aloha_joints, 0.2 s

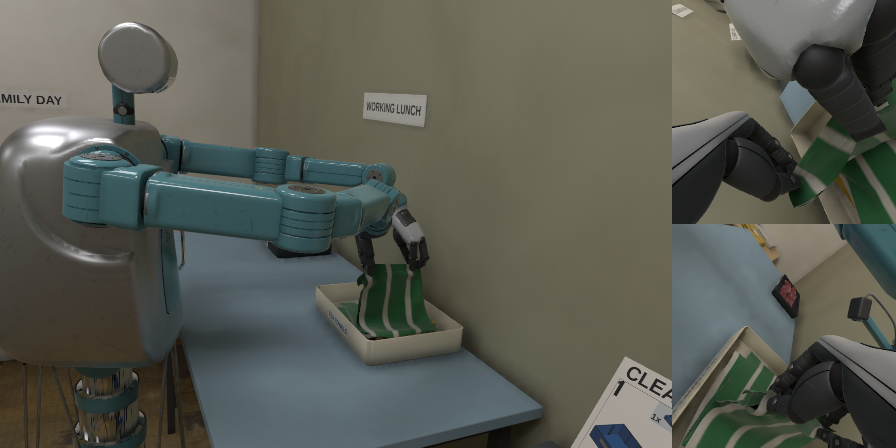R joints 90 17 -90 71 105 -47 -46, 563 30 169, 21 9 -97, 2 100 9, 1, tips 15 36 125, 22 50 126, 5 53 125. L joints 89 8 -81 45 85 -54 -43, 678 50 169, 30 20 -93, -34 94 9, 0, tips 14 -35 125, 21 -49 125, 5 -50 125. Torso joints 345. Base. Camera 224 -1057 551, 22 94 -24, 97 -22 5
[1.559, 0.139, -1.420, 0.778, 1.482, -0.950, -0.754, 0.00, 0.014, -0.035, 0.125, 0.021, -0.049, 0.125, 0.005, -0.050, 0.125, 1.577, 0.296, -1.564, 1.242, 1.838, -0.825, -0.809, 0.01, 0.015, 0.036, 0.125, 0.022, 0.050, 0.126, 0.005, 0.053, 0.125, 0.345, 0.000, 0.000, 0.000]

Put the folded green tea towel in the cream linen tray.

[1.551, 0.147, -1.429, 0.767, 1.476, -0.970, -0.772, 0.00, 0.018, -0.063, 0.113, 0.019, -0.031, 0.116, 0.005, -0.042, 0.120, 1.538, 0.270, -1.547, 1.210, 1.848, -0.801, -0.833, 0.00, 0.018, 0.064, 0.113, 0.019, 0.031, 0.116, 0.005, 0.044, 0.120, 0.345, 0.000, 0.000, 0.000]
